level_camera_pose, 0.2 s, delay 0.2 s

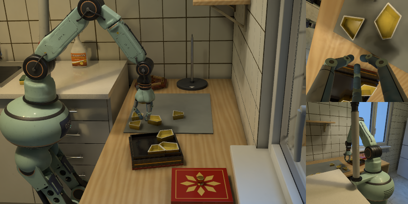R -68 777 1687, -5 100 4, 99 5 -11, 18, tips 0 -17 147, 14 9 147, -15 9 147. Base. Camera 876, -1 38 92, 100 4 0
R483694672495600504599505489018t500500500i500500500m500500500 B500500500

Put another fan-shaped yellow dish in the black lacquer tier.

R477704688487599502599513490018
